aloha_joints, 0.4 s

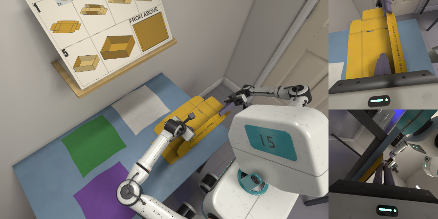R joints -51 96 9 87 10 89 106, 338 -322 32, 9 100 2, -55 3 84, 7. L joints 86 16 -83 99 -85 62 -14, 399 -137 19, -5 -58 -81, -100 9 -1, 0. Torso joints 190. Base. Camera 183 332 969, 36 -41 -84, -73 -69 2
[1.500, 0.273, -1.446, 1.723, -1.485, 1.077, -0.244, 0.00, -0.885, 1.671, 0.161, 1.520, 0.178, 1.554, 1.843, 0.05, 0.190, 0.000, 0.000, 0.000]

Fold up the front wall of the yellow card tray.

[1.495, 0.269, -1.455, 1.715, -1.493, 1.078, -0.246, 0.00, -0.740, 1.492, 0.215, 1.557, -0.030, 1.508, 1.791, 0.05, 0.190, 0.000, 0.000, 0.000]
